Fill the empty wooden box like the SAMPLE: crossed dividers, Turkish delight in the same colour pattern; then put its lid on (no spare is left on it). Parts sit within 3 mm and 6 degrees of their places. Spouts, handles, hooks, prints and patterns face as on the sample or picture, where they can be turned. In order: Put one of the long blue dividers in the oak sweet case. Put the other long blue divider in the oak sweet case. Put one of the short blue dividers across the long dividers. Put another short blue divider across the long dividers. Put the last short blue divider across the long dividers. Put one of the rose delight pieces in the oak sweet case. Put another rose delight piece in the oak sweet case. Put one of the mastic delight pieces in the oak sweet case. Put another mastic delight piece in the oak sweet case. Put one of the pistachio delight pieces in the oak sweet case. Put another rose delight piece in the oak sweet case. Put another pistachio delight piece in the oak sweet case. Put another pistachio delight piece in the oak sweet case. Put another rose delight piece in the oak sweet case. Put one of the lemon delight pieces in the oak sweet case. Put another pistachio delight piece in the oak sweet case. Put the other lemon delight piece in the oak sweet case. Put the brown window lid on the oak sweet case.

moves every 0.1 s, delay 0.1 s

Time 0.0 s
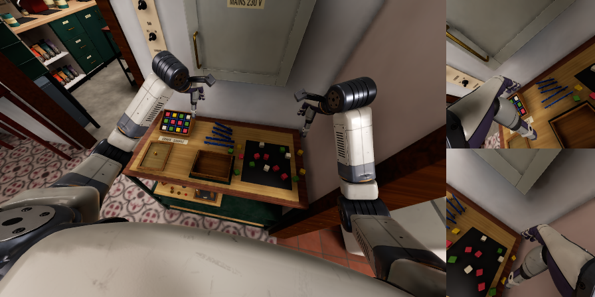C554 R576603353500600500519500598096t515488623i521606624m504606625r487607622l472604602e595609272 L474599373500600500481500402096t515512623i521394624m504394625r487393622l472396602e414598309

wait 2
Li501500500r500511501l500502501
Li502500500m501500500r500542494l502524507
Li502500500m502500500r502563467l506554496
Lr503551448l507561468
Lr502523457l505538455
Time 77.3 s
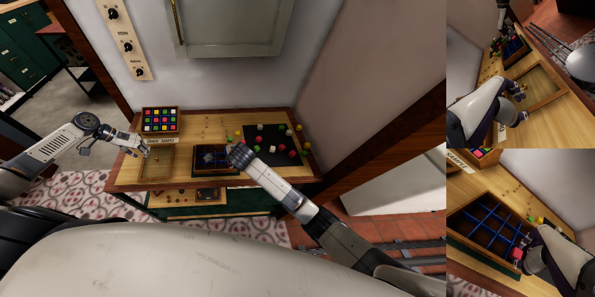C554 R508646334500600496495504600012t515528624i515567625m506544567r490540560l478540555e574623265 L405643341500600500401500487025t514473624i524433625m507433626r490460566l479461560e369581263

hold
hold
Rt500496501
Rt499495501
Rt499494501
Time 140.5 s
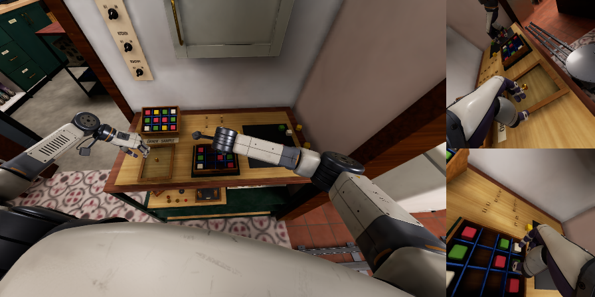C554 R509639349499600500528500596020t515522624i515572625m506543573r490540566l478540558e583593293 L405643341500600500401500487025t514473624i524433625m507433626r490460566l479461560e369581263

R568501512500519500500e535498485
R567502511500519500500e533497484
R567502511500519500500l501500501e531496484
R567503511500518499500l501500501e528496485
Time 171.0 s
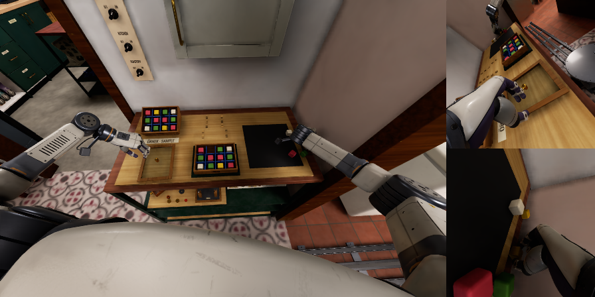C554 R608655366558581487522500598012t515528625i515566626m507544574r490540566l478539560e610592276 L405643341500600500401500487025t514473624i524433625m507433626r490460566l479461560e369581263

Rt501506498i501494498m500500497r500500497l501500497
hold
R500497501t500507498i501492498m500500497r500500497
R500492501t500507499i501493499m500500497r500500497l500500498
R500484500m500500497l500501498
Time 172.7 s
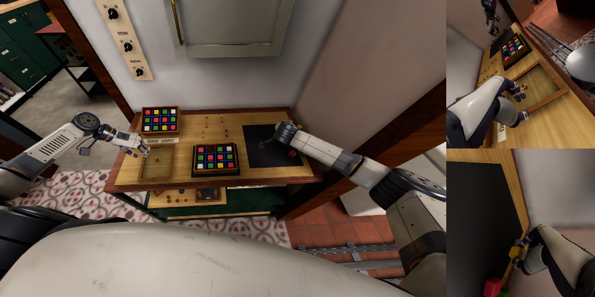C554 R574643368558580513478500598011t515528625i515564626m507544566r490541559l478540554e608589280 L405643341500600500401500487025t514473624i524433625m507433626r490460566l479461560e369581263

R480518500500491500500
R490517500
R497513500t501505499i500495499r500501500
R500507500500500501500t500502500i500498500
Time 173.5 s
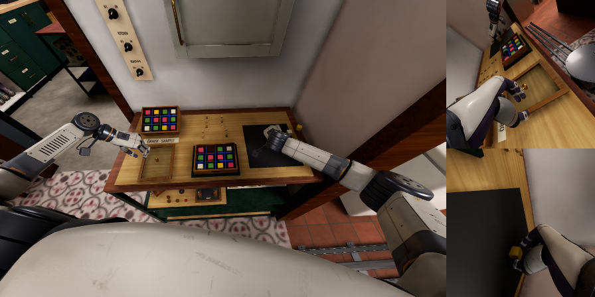C554 R566650368556581519468500595015t515526625i515567626m507544566r491541559l478540554e605593280 L405643341500600500401500487025t514473624i524433625m507433626r490460566l479461560e369581263

Rt500496499i500505499m500500505l500500503
Rt500499500i500502500m500500506l500500503
R500499500m499500505r500500502
R501497500499500504500i500499500l500500502
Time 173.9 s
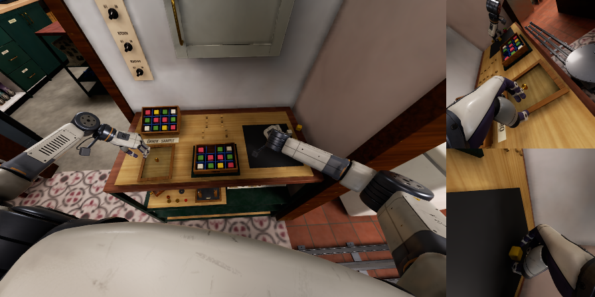C554 R566650368556581519468500595022t515521624i515573626m507544572r491541561l478540556e605592280 L405643341500600500401500487025t514473624i524433625m507433626r490460566l479461560e369581263

R501495501497501509500r500500502
R503493501495502515500r500500502
R503492502494502520500
R504492501494502522500r500500502l501499502
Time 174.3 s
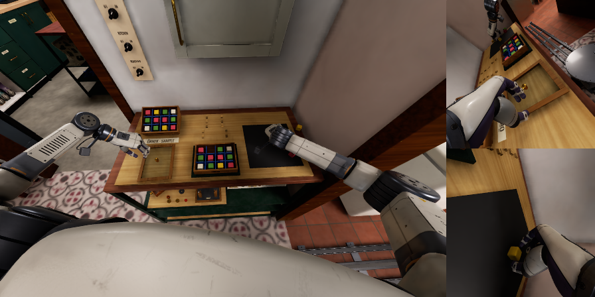C554 R566649368544589514469500595021t515522625i515572625m506543574r491540564l478540558e609591278 L405643341500600500401500487025t514473624i524433625m507433626r490460566l479461560e369581263

R504492501493502523500
R504493501493502522500l500499501e512491494
R504493502493502522500
R504493502495502518500
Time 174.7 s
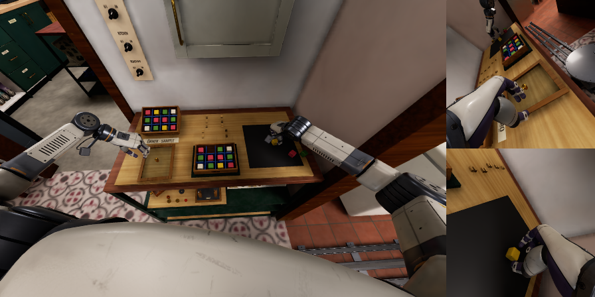C554 R566646368516599504472500596021t515522625i515572625m506543574r491540566l479539560e613588275 L405643341500600500401500487025t514473624i524433625m507433626r490460566l479461560e369581263

R503494501496502514500
R501496500498501507500
Rl501500500
hold
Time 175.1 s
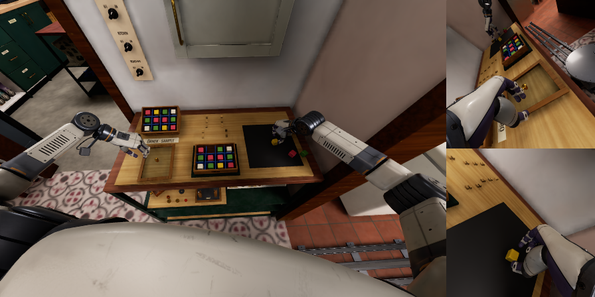C554 R567644369500600500474500596021t515522625i515572625m506543574r491540566l478539560e615587274 L405643341500600500401500487025t514473624i524433625m507433626r490460566l479461560e368581263

hold
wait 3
R500505500500499500500
R500509499
R500512499500499500500
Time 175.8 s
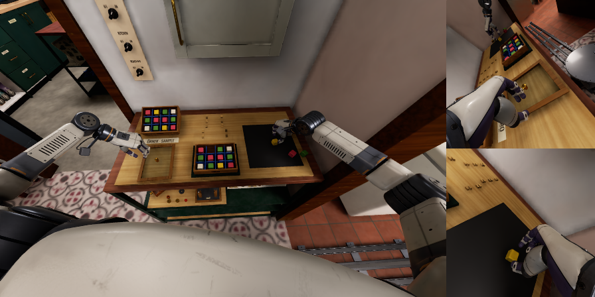C554 R567645369500600500473500596021t515522625i515572625m506543574r491540566l479539560e614588274 L405643341500600500401500487025t514473624i524433625m507433626r490460566l479461560e369581263

R501510500500499500500
R500507500
hold
hold
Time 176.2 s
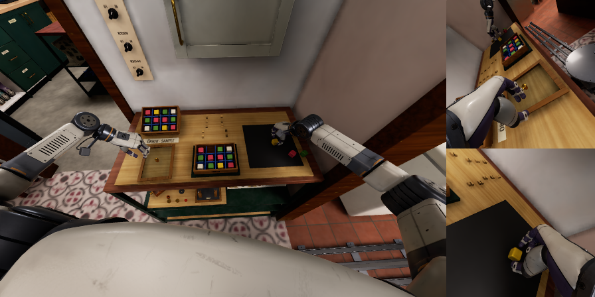C554 R567649369500600500472500596021t515522625i515572625m506543574r491540566l479539560e614589274 L405643341500600500401500487025t514473624i524433625m507433626r490460566l479461560e369581263

Rt500506500i500495500
hold
Rt500506500i500495500
Rt500505500i500494500
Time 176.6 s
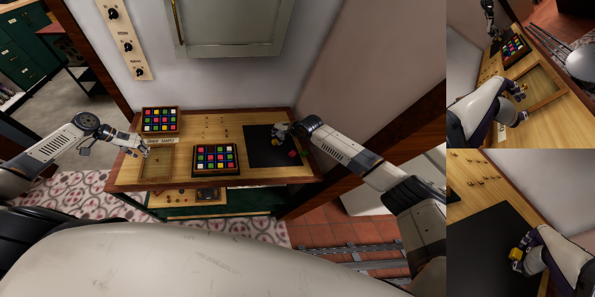C554 R567649368500600500472500596014t515527625i515568626m506543574r491540566l479539560e614589274 L405643341500600500401500487025t514473624i524433625m507433626r490460566l479461560e369581263

Rt500505500
Rt500502499i500497499
Rt501505498i501495498m500500498r499500498l500500498
Rm500500497r499500497
R500499500t500507499i500494499l500500497
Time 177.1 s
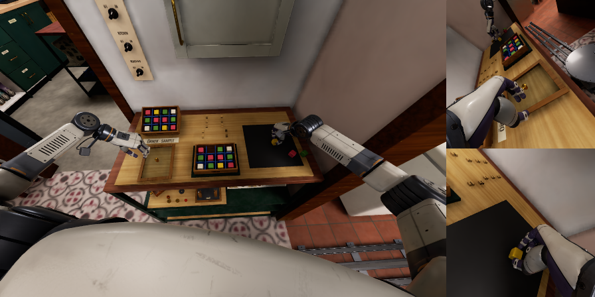C554 R567649368500600500472500596011t515529624i516566625m506543573r490540565l479539559e614589274 L405643341500600500401500487025t514473624i524433625m507433626r490460566l479461560e369581263

R500495500m500500497r500500497
R500489500m500500497l500500498
R500480500500497500500
R497472500500493500500i501493498m500501498r500501498l500501498
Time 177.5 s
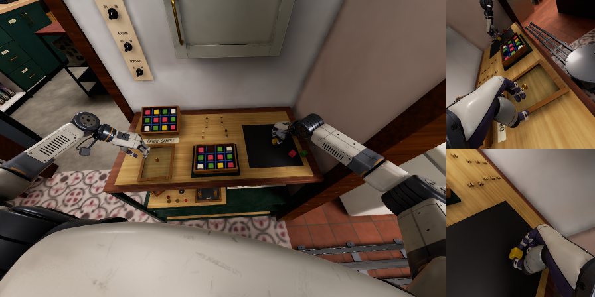C554 R567646368500600500472500596010t515529625i515566626m506543569r490540561l479539556e615587274 L405643341500600500401500487025t514473624i524433625m507433626r490460566l479461560e369581263

R484472498500487500500
R467478495500482500500
R455486493500479500500e491494514
R452492492500479500500
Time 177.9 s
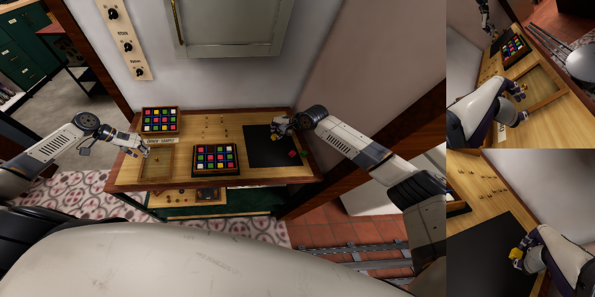C554 R559636367500600500454500589011t515529625i515565625m506544567r490541560l478540554e614584277 L405643341500600500401500487025t514473624i524433625m507433626r490460566l479461560e368581263

R451495492500479501500
R452496492499479501500
R451497492499479500500
R452498492500479500500
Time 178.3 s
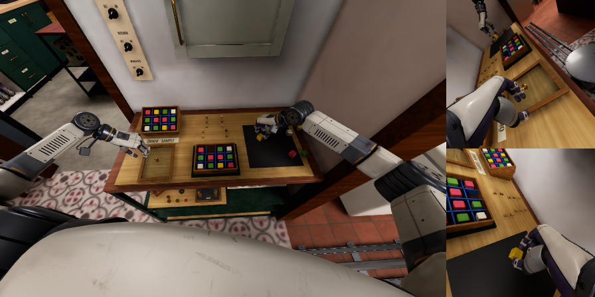C554 R540634364500600500431500572011t515529625i515565625m506544567r490541560l478540554e607584284 L405643341500600500401500487025t514473624i524433625m507433626r490460566l479461560e368581263

R451499492500479500500
R452499492500479501500
R452499492500480501500e471499519
R452500492500480501500
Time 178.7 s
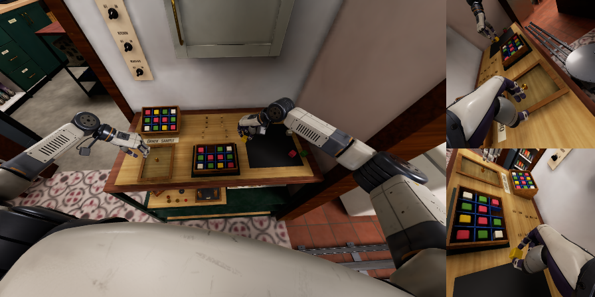C554 R521634361500600500413500550011t515529625i515565625m506544567r490541560l478540554e596585291 L405643341500600500401500487025t514473624i524433625m507433626r490460566l479461560e369581263

R451501492500479500500
R451502492500479500500
R451502493500479500500
R452504492500480500500
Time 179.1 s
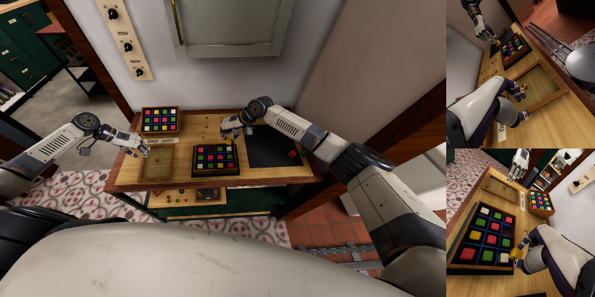C554 R502634357500600499403500523011t515529625i515565625m506544567r490541560l478540554e581585298 L405643341500600500401500487025t514473624i524433625m507433626r490460566l479461560e369581263

R455509492500480500500
R462515493500482500500
R477522496500488500500
R491526499e485504500
